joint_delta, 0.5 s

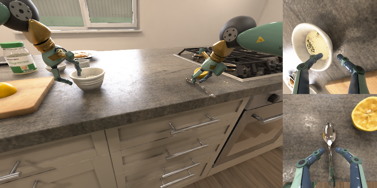R joints 18 57 -17 100 -128 73 -73, 419 -334 20, 42 1 -91, 3 -100 0, 20, tips 0 -16 96, 0 15 96. L joints 74 33 -81 86 -109 64 -172, 489 62 56, 29 -28 -91, -65 65 -41, 26, tips 0 19 97, 0 -18 97. Torso joints 449. Camera 119 -29 192, 82 -26 -51, -31 -95 0

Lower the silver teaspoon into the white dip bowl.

R496496497492495490497499t500500500i500500500 L513495471487511478501497t500498500i500503500
